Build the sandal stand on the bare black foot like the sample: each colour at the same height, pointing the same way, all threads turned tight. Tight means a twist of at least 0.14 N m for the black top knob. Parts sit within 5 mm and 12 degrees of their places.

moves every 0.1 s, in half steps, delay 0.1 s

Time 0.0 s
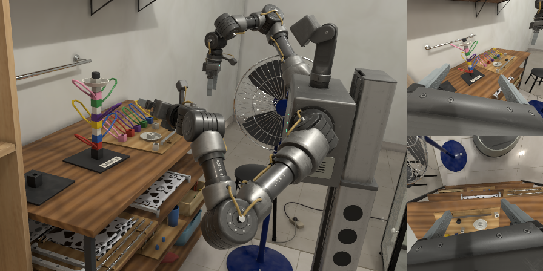C520 R514606677500600500482500402110e571528704 L470587545452512587584536541110e521620444

hold
R500496500 L500498500
R500490500e500490500 L500490500e500490500
R500478500e500478500 L500478500e500478500
R500468500e499466502 L500466500e500466500
R502458501e500458500 L502458501e500458500
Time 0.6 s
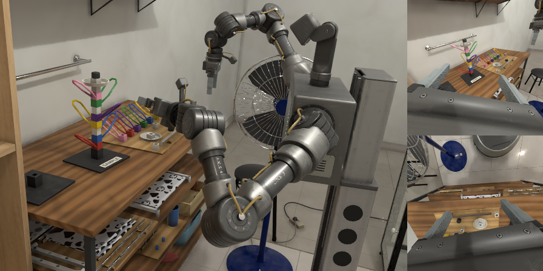C520 R514604677500600500482500402110e571526704 L470585545452512587584536541110e521618444

R502450501e501454498 L502450501e497452501
R500444500e502452497 L500444500e494448501
R500448500e501454498 L500448500e497450501
R500454500e500454500 L500454500e500454500
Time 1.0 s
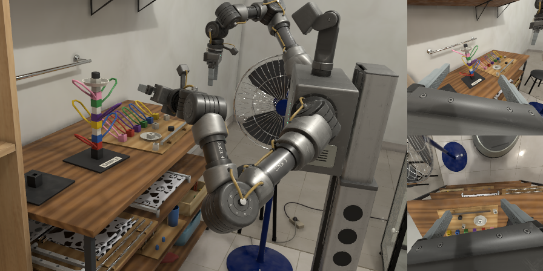C520 R515594677500600500482500402110e571517703 L470575545452513587584536541110e521609444

R500456500e500454500 L501456498e501456498
R500456500e500454500 L500456500e500456500
R501456498e500456500 L500456500e500456500
R500456500e500456500 L500454500e500456500
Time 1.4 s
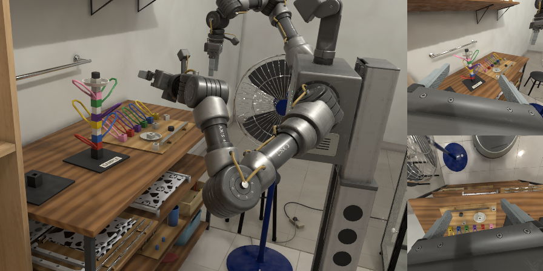C520 R514584677500600500482500402110e571507703 L470565545452513587584536541110e521599444

R500456500e500456500 L500456500e500456500
R500456500e500456500 L500456500e500456500
R500456500e500456500 L500456500e500456500
R500458500e499456502 L500456500e500456500
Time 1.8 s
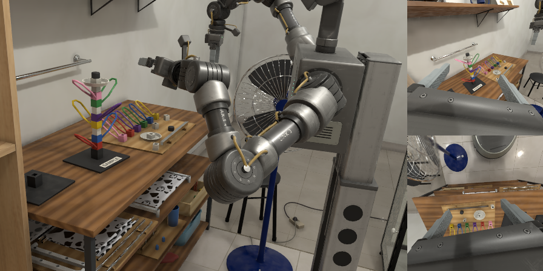C520 R515575677500600500482500402110e571498703 L470556545452513587584536541110e521590444

R500454500e500456500 L500454500e500456500
R500454500e500456500 L502454501e500456500
R500456500e500456500 L502458501e501458498
R500458500e500456500 L500458500e503458499
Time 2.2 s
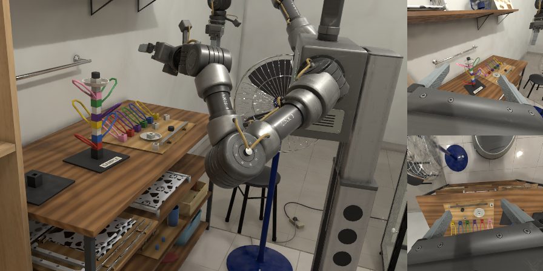C520 R514566677500600500482500402110e571489703 L470547545452512587584536541110e520581444

R500458500e500456500 L501456498e500456500
R500458500e500458500 L501456498e500458500
R502458501e500458500 L500458500e500458500
R502462501e499460502 L500462500e503462499
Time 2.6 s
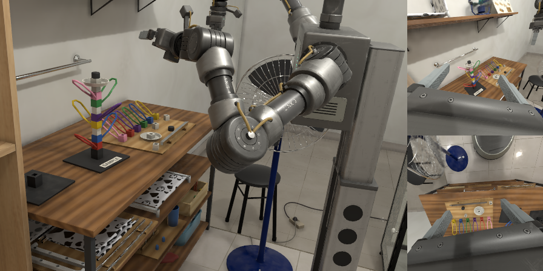C520 R514557677500600500482500402110e571480703 L470538545452513587584536541110e521572444

R500472500e497464505 L500472500e506468499
R500482500e498478503 L500482500e506480499
hold
L500500500
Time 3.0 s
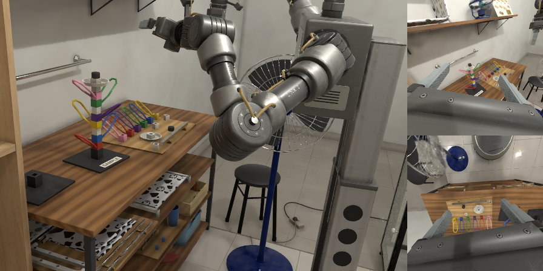C520 R514551677500600500482500402110e571473704 L470532545452512587584536541110e521565444

hold
hold
hold
B501500499
B505500492
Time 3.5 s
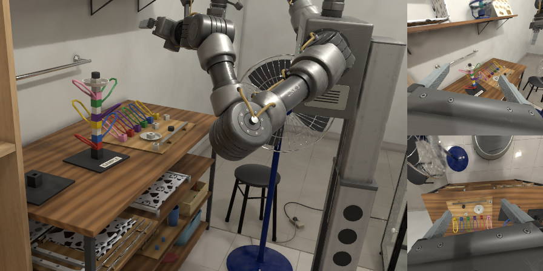C520 R514551677500600500482500402110e571473704 L470532545452512587584536541110e521566444

B512500480
L497500505 B521499466
R497504505 B528499454
B534498445
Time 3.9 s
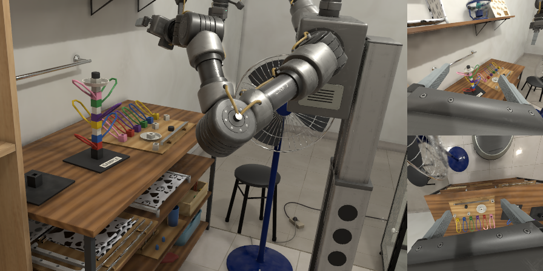C520 R517550682500600500477500403110e573473707 L465532553457512589586536537110e510565450

L496502507 B540498437
B544497430
B547497425
R501500503 L501500503 B549496421
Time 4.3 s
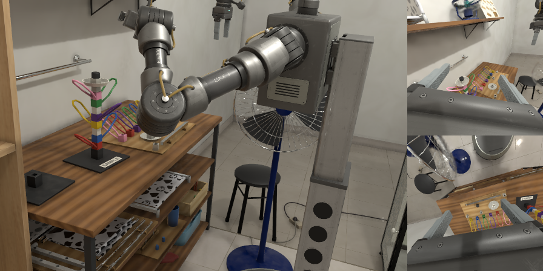C520 R522551702500600500460500408110e583473715 L447532585474512596591536520110e474565474

B549496422
B547497424
B545497430
B541497435
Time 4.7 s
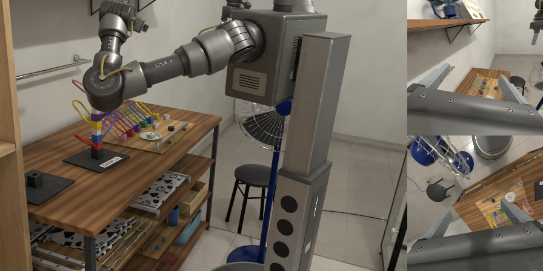C520 R534551725500600500440500420110e597474724 L434532628497513599593536499110e435566514

L503496495 B536498442
B530498453
B523499464
L502498494 B515499476
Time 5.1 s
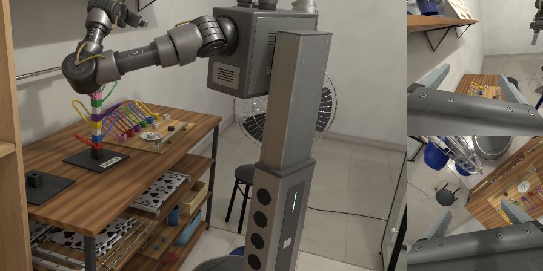C520 R547551740500600500427500432110e608474728 L432532662514513598592536483110e412565550

R500498496 B507499490
R498496492 L500496488
hold
hold
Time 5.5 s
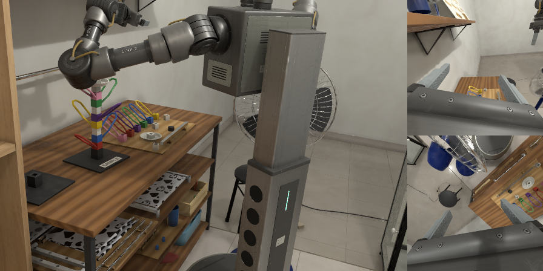C520 R550551744500600500424500435110e610473729 L432532670518513598591536479110e408565559

hold
hold
hold
R501498498 L501500498
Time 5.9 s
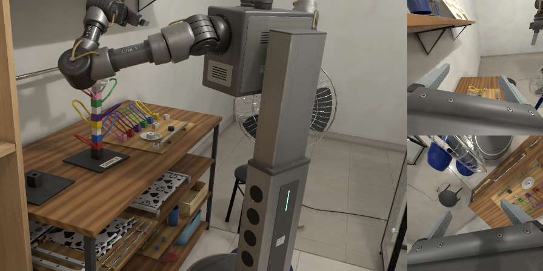C520 R550551743500600500424500435110e610473729 L432532670518513598591536479110e408565559

hold
hold
hold
L488516478498494499460 B500500500
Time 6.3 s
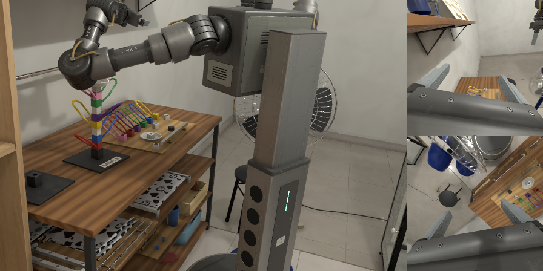C520 R550551743500600500424500435110e610473729 L432532669518512598591536479110e408565559

L475536451498488496460
L463550424496484495460
L459554415496482495460e548516381
L459554415496482495467e556524393
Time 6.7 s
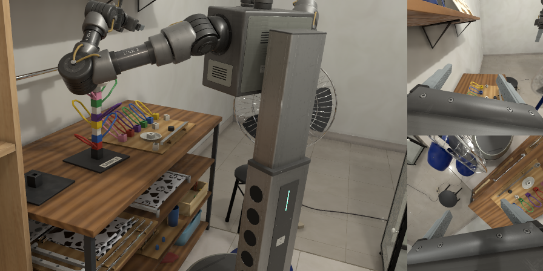C520 R550551744500600500424500435110e610473729 L427538661511514598593534484093e412567545

L462556421496482495500e563536409
L462556421494480494500e570548424
L461558413494478491500
L460562403494474491500
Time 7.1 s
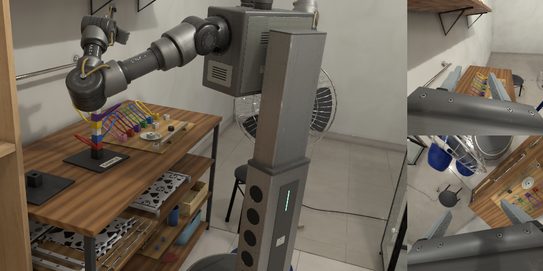C520 R550551743500600500424500435110e610473729 L419549644499517599595530496060e424573525

L461564397493472493500
L462564395491470492500
L465564399490470489500
L465570402490468489500
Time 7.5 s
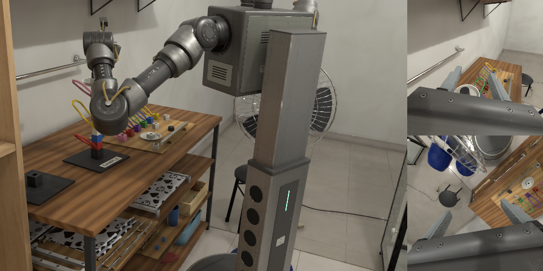C520 R550551743500600500424500435110e610473729 L411562624482522596596525513060e443586514

L464576404489466488500
L464584408488464485500
L461590416488464485500
L460598425488462485500
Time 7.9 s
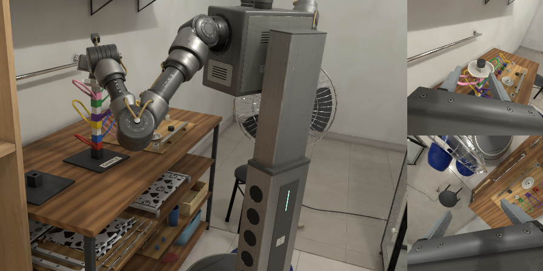C520 R550551743500600500424500435110e610473729 L404577604463531588593518533060e461593507

L459602434487462482500
L459604441489464481500
L456606446489464481500
L457608449489464481500
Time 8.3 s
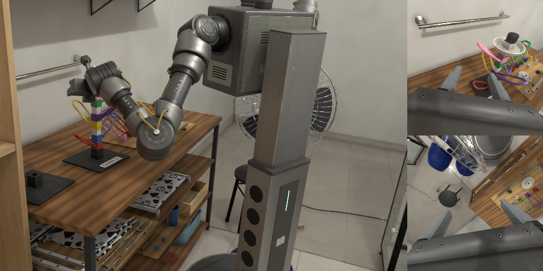C520 R550551743500600500424500435110e610473729 L396597590447543573583512554060e474600508

L458606450489464481500
L461606449490464479500
L461604449490464479500
L460604448491464477500
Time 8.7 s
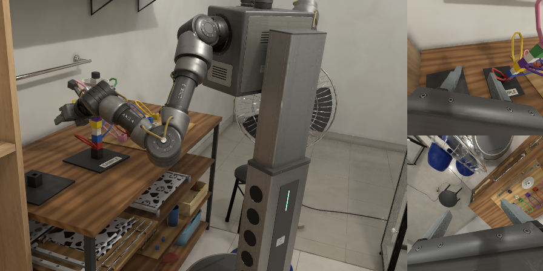C520 R550551743500600500424500435110e610473729 L387619579438556555568506573060e479606513

L460604448492464479500e497530538
L460602448492466479500e493530541
L463600450492466479500
L466588457493470481500
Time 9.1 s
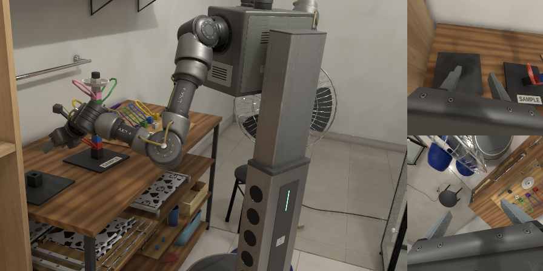C520 R550551743500600500424500435110e610473729 L379640568436568536549501587060e479612520

L474570467493476486500
L482544479496484491500
L492520490498492496500
hold
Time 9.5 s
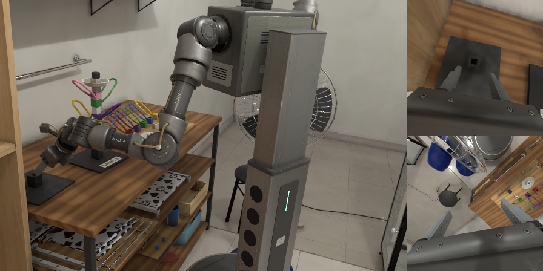C520 R550551743500600500424500435110e610473729 L374655561439576522534500594060e476614525

hold
hold
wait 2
L497498501
hold
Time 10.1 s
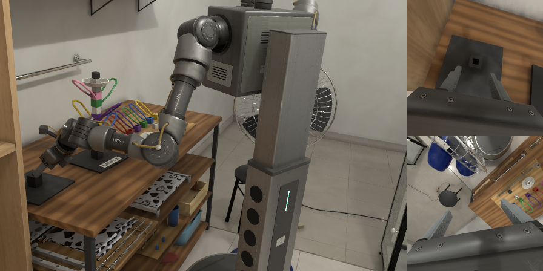C520 R550551743500600500424500435110e610473729 L374656561439577521533500594060e476614525

hold
hold
L486516503
L471532508e482508524
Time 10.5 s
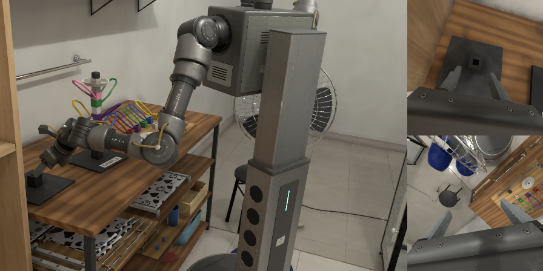C520 R550551743500600500424500435110e610473729 L373656561439577521533500594060e475614525

L462542511e475510529
L461544513e473508528
L467536510500498500500
L480526506
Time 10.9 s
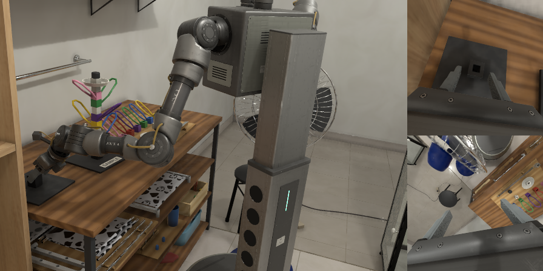C520 R550551743500600500424500435110e610473729 L366663563439577521533500594060e470615530

L491512504
hold
hold
L502500501500500500460
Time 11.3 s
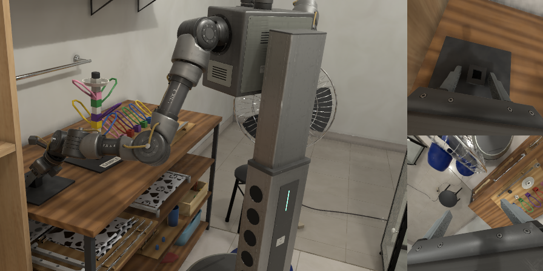C520 R550551743500600500424500435110e610473729 L364667564439577521532500595060e468616532

L502500501500500500460
L500500500500500500460
L501500498500500500460
L501500498500500500466
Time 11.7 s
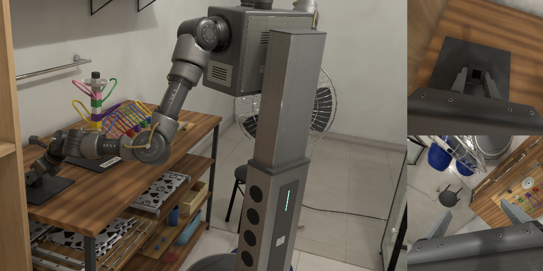C520 R550551743500600500424500435110e610473729 L364667564439577521532500595034e468616532

hold
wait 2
L513496494
L531492489500502500500
L555492481500504500500
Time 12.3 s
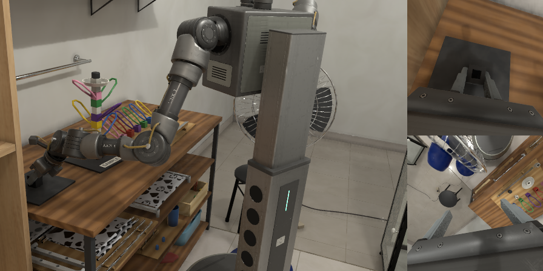C520 R549551743500600500424500435110e610473728 L364667564439576521533500595034e469616532

L577492473498506499500e563500469
L587492468e570498469
L588492466497504498500e573494468
L584490468498504499500e570490469
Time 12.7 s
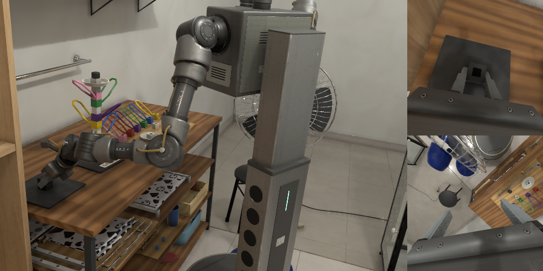C520 R549551743500600500424500435110e610473728 L377667559440576523536500593034e479616527

L579490470498506499500e570488469
L577490473
L578490471500506500500
L582488472500506500500
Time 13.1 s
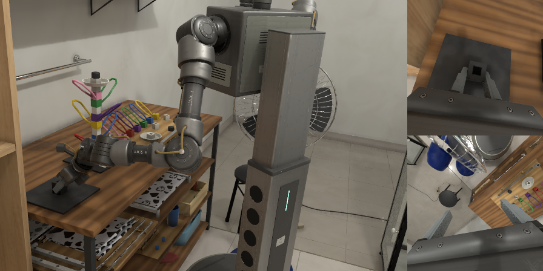C520 R549551743500600500424500435110e610473729 L391667554441577525538500592034e493614522

L582488472500506500500
L577488473e568480482
L568490475499504502500e566484490
L554492482
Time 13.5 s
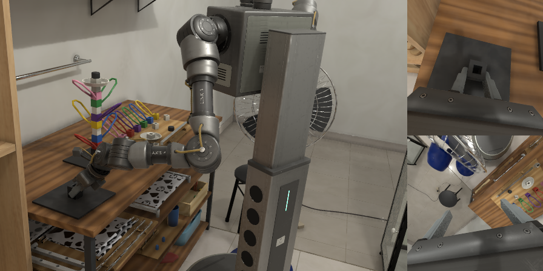C520 R549551743500600500424500435110e610473729 L406667548442577527542500591034e507611517

L539494487
L526494493500502500500
hold
hold
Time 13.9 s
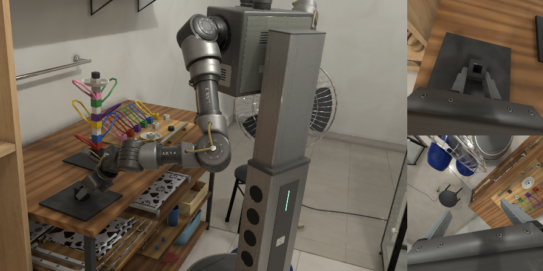C520 R549551743500600500424500435110e610473728 L411667546442576527542500591034e514609517

hold
hold
L506494499500502500526
hold
hold
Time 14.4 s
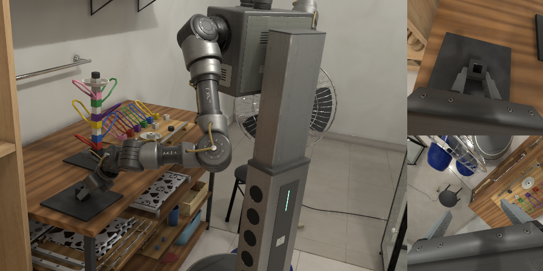C520 R549551743500600500424500435110e610473728 L412667546442577527542500591034e514609517

hold
hold
hold
L509490496
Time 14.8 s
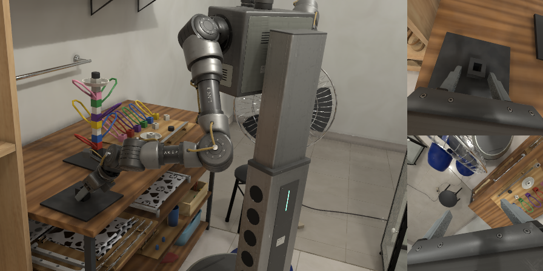C520 R550551743500600500424500435110e610473728 L413667546442577528543500590060e515608516

L525466490
L537440498502506504500
L537422524507518512500
L531416548513526518500
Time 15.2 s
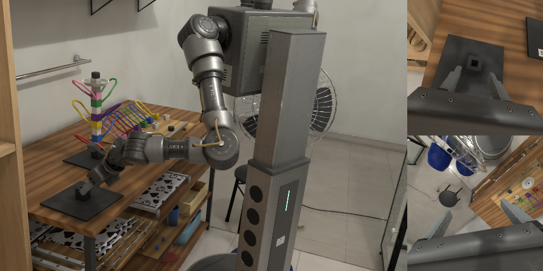C520 R550551743500600500424500435110e610473729 L418658546441575530546500589060e519604513

L523416560514530519500e523476486
L520418565516532520500
L522418566516532520500
L525414566517532518500
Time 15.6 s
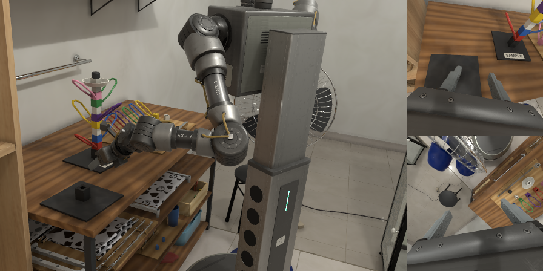C520 R550551743500600500424500435110e610473729 L423641558441564549563499577060e524599509

L526412564518532516500
L526414564520532517500
L525416566521532516500
L525416566521532516500
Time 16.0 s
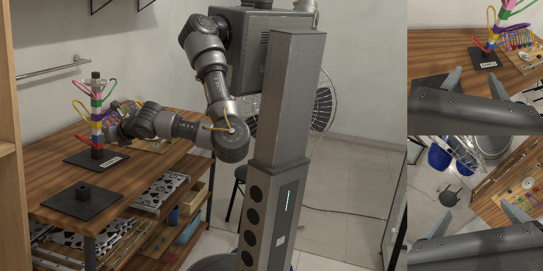C520 R550551743500600500424500435110e610473729 L428624571447549569579499561060e524594505

L527414565520530513500
L526422557517526511500
L523438546512520508500
L515460529508512505500
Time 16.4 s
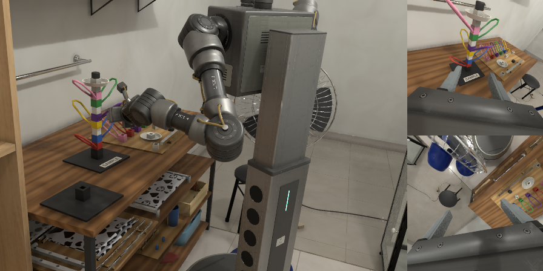C520 R550551743500600500424500435110e610473729 L433607584458536584589500545060e519592501

L509482513
hold
hold
hold
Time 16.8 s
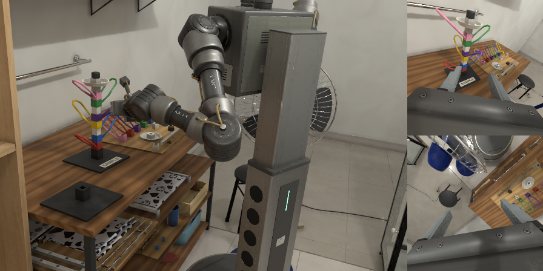C520 R550551743500600500424500435110e610473729 L435604586461533586591500542060e517591500

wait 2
B500500502
B500500506
B500500514
B499500522
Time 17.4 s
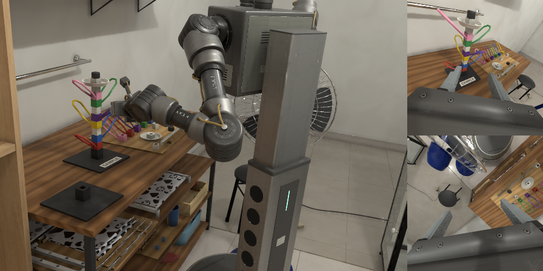C520 R548551743500600500425500434110e610473729 L435604585460533585590500543060e518591500

L498500499 B499500529
R498500499 B499500535
R498500499 B499500542
B498500548
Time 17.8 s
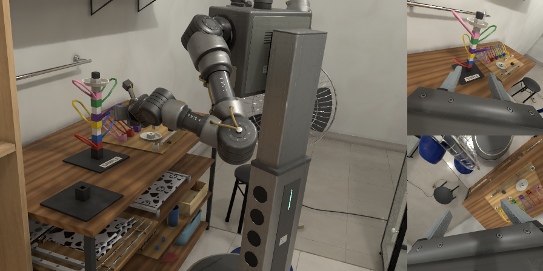C520 R536551741500600500431500428110e600473732 L438604574452533581586500551060e527591497

R498500499 L501500498 B498500555
B498500560
B498500565
B497500569
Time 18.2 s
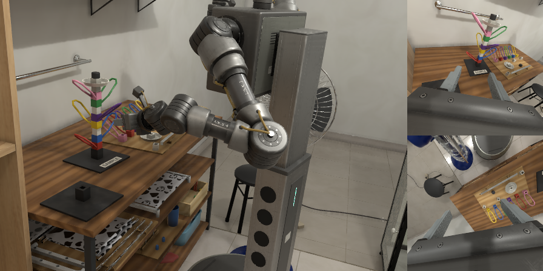C520 R513551735500600500444500417110e579473737 L445604553439533572577500564060e544591493

B497500573
R500498500 B497500578
R498498499 B497500580
B497500583
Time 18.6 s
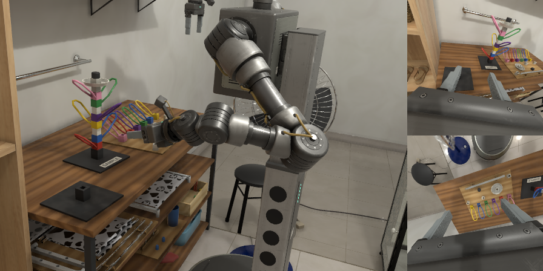C520 R486551722500600500463500407110e551473738 L459604529425533557561500579060e569591492

L501500498 B497500585
B497500586
B497500587
B497500587
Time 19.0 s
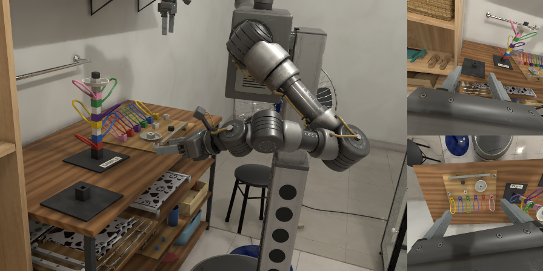C520 R459551699500600500488500401110e518473731 L482604506413533537539500592060e597591497

B497500586
B497500584
B497500582
B497500580
